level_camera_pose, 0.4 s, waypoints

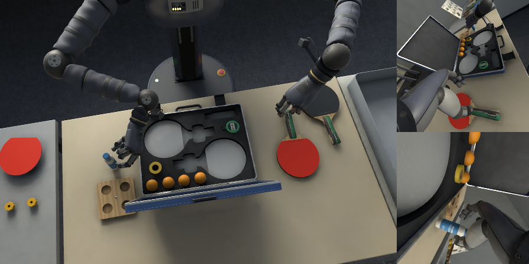R -299 1063 357, -81 47 -34, 39 0 -92, 44, tips 15 17 124, 24 77 126, 7 76 125, -10 40 66, -21 39 59. L 279 964 497, 0 100 0, 80 0 61, 55, tips 15 -12 124, 24 -82 126, 6 -82 126, -10 -40 66, -22 -39 60. Base. Camera 1138, -2 92 39, 100 2 0
R425766339419547466539500408044t500500500i500500500m500500500r500500500l500500500 L570741374500600500580500561055t500500500i500500500m500500500r500500500l500500500 B500500500

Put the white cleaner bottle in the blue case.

R420769337419547466539500408045m500501500 Li500501500
